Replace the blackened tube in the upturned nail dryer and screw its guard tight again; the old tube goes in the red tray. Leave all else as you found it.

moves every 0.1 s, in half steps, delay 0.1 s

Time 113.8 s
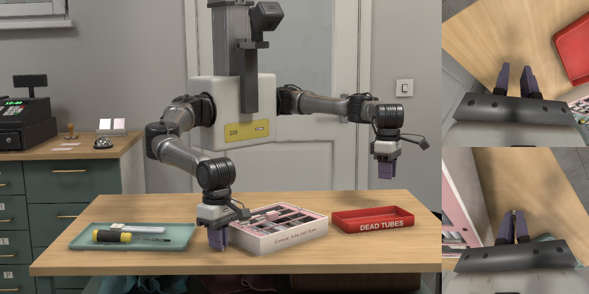C511 R494620554500600500435500424019e455566625 L620600628500600500443500418023e623559710

hold
R500500500
hold
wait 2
R500484500
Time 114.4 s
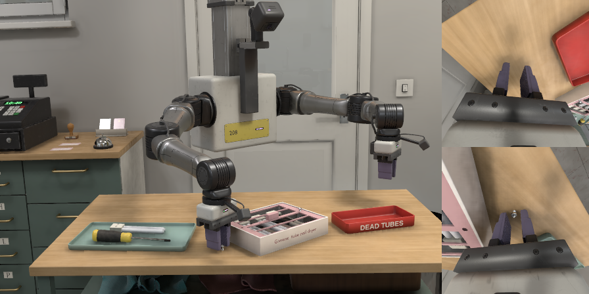C511 R494620554500600500435500424022e455566625 L620600629500600500443500418023e623559710

R500462500
R499434498
R499418498
R500428500
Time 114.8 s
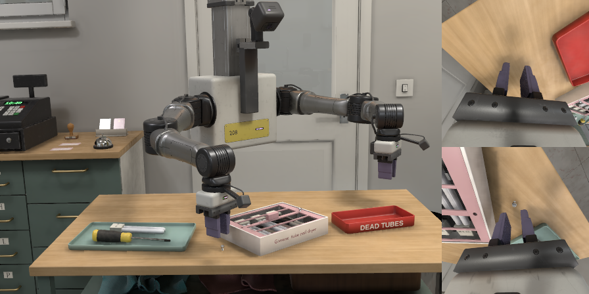C511 R494605554500600500435500424022e454560625 L620600629500600500443500418023e623559710

R500452500
R501478502
hold
R500500500
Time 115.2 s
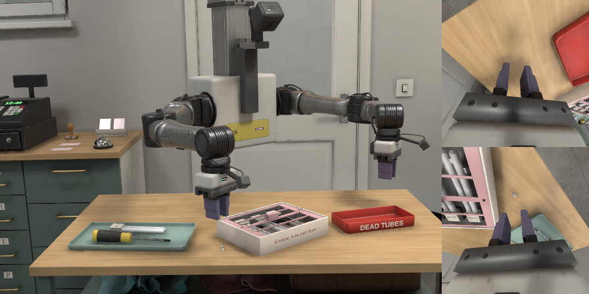C511 R494601554500600500435500424022e454557625 L620600629500600500443500418023e623559710

hold
B500500499
B500500492
B500500478
B500500462
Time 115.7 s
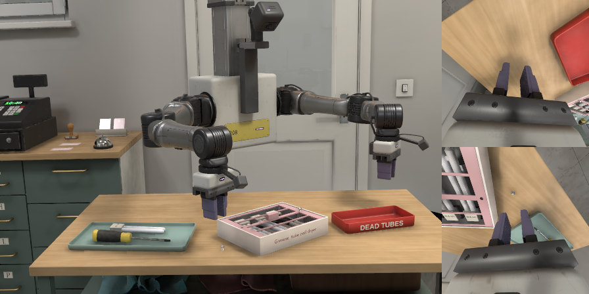C511 R486601555500600500432500427022e450557627 L615600624500600500439500420023e621559707

B500500449
B500500439
B500500432
B500500429
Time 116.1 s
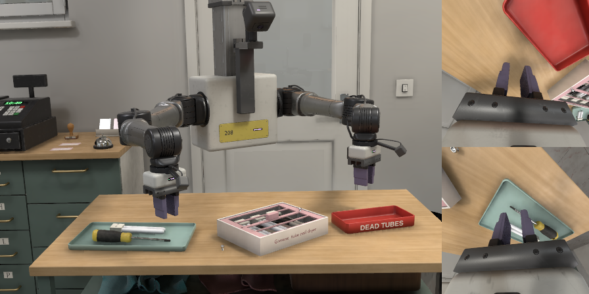C511 R452601561500600500421500439022e428557639 L591600609500600500427500431023e610559688

B500499431
B500499437
B499500446
B500500457
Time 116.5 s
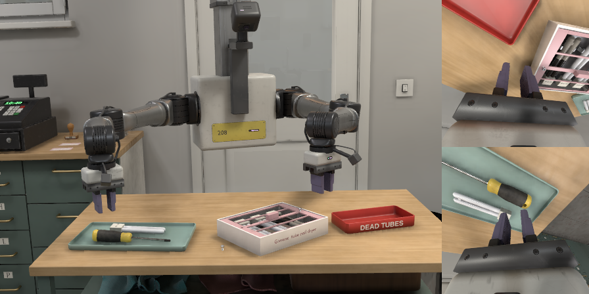C511 R412601578500600500410500457022e406557658 L557600595500600500414500448023e594559670

B501500470
B500500486
hold
hold
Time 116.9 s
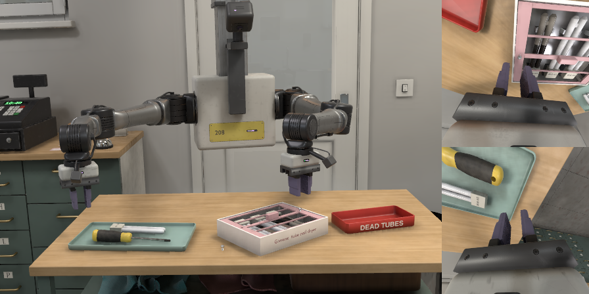C511 R405601582500600500408500460022e400557663 L551600593500600500413500452023e589559665

hold
hold
hold
hold
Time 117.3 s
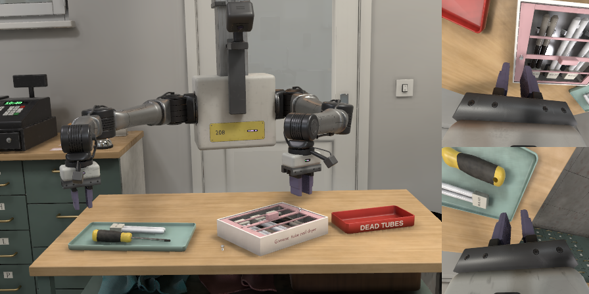C511 R405601581500600500408500460022e401557663 L551600593500600500413500451023e590559665

hold
hold
hold
L493508498
L489514497500502500500
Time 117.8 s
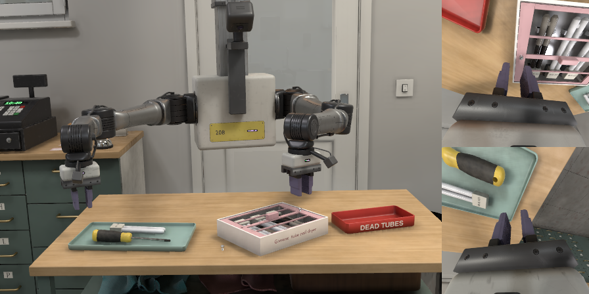C511 R405601582500600500408500460022e400557663 L551600593500600500413500451023e589559665

L487518498500504500500
L487516498
L493510498
hold
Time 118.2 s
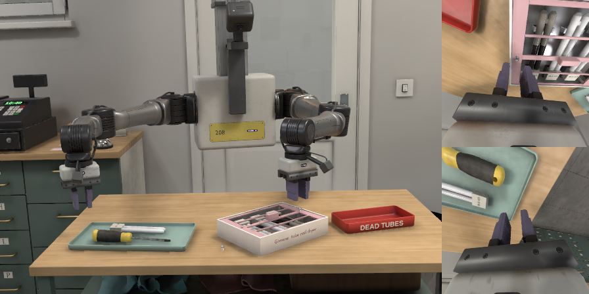C511 R405601582500600500408500460022e400557663 L548603593500600500412500453023e587561665

hold
hold
hold
L501514502
L502530501
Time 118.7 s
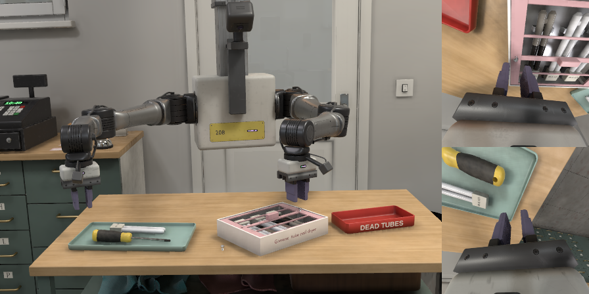C511 R405601582500600500408500460022e400557663 L548604593500600500412500453023e587561665

L502534501
L501524502
L500512500
hold
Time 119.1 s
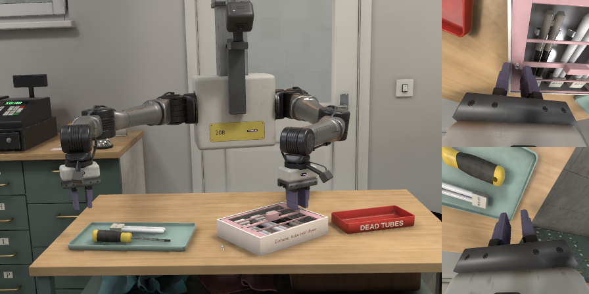C511 R405601582500600500408500460022e400557663 L548610593500600500412500453023e587564665

hold
L498500501500500500497
hold
L500500500
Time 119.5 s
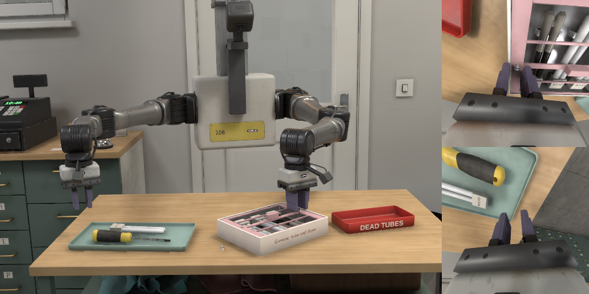C511 R405601582500600500408500460022e400557663 L548610593500600500412500453021e587564665

L500500500500500500497
hold
L500500500500500500497
hold
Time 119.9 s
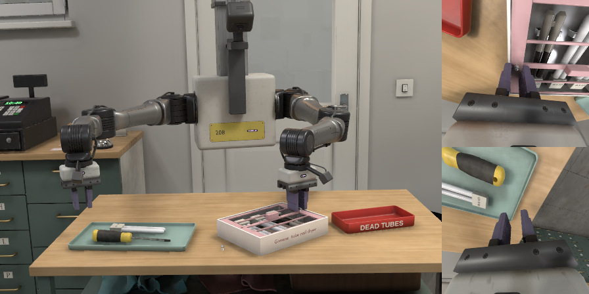C511 R405601582500600500408500460022e400557663 L548610593500600500412500453015e587564665

L500500500500500500497
hold
L500500500500500500497
hold
